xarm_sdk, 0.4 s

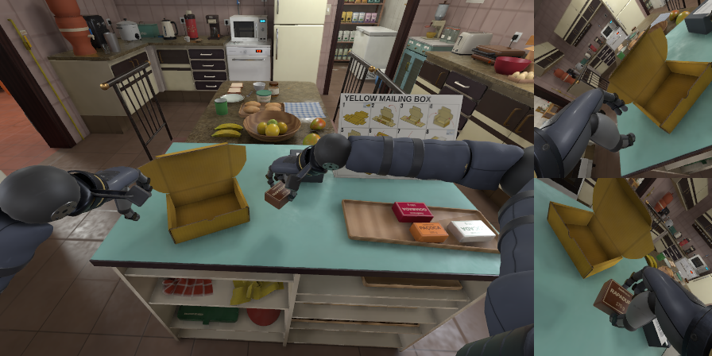R 549 -211 110, 13 -3 -99, 87 49 10, 34, tips 15 13 125, 15 79 125, 6 45 63, -10 43 56, -22 42 51. L 549 134 173, 23 2 -97, -93 30 -21, 45, tips 15 -17 125, 23 -76 126, 6 -77 126, -10 -41 66, -21 -39 60. Base. Head -19 40. Camera 131 -28 535, 73 -25 -64, -32 -95 0
right.set_servo_cartesian([549.1, -211.1, 110.1, 174.2, 4.9, 118.9])
right.set_gripper_position(297)
right.move_thumb(15.5, 13.1, 124.6)
right.move_index(15.5, 78.5, 125.2)
right.move_middle(6.2, 44.7, 62.8)
right.move_ring(-10.2, 43.2, 55.5)
right.move_little(-22.2, 42.1, 50.8)
left.set_servo_cartesian([548.8, 134.0, 172.7, -167.7, 4.7, -106.7])
left.set_gripper_position(395)
left.move_thumb(14.9, -17.0, 124.5)
left.move_index(23.5, -76.4, 125.6)
left.move_middle(6.2, -77.0, 125.6)
left.move_ring(-9.7, -40.5, 66.0)
left.move_little(-21.2, -39.3, 59.7)
base.move(0.0, 0.0, 0.0)
head.move(-18.7, 39.9)

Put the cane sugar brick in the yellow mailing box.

right.set_servo_cartesian([584.6, -111.9, 113.9, 173.9, 5.1, 102.6])
right.set_gripper_position(161)
right.move_thumb(16.1, 25.6, 123.4)
right.move_index(16.4, 66.9, 123.6)
right.move_middle(6.2, 44.2, 63.1)
right.move_ring(-10.5, 42.6, 55.7)
right.move_little(-21.4, 41.3, 50.6)
left.set_servo_cartesian([548.5, 134.2, 173.0, -167.7, 4.6, -106.7])
left.set_gripper_position(400)
left.move_thumb(14.8, -16.5, 124.8)
left.move_index(23.6, -76.6, 125.6)
left.move_middle(6.2, -77.2, 125.6)
left.move_ring(-9.9, -40.3, 65.5)
left.move_little(-21.3, -39.3, 59.3)
